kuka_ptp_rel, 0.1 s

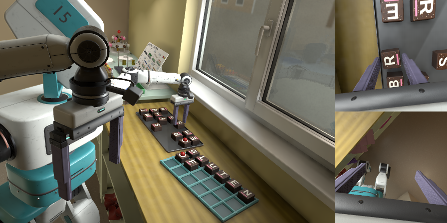R joints 155 28 -125 83 -37 102 -137, 401 -183 369, 0 0 -100, 0 -100 0, 128. L joints 86 111 -88 71 -88 88 -69, 174 747 41, 0 0 -100, -48 -88 0, 56. Torso joints 276. Base. Camera 717 -503 726, -41 81 -42, 87 49 10

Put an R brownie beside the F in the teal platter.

L: PTP_REL {A1 2.56, A2 -0.56, A3 -1.74, A4 -0.78, A5 -1.07, A6 0.82, A7 -0.74}
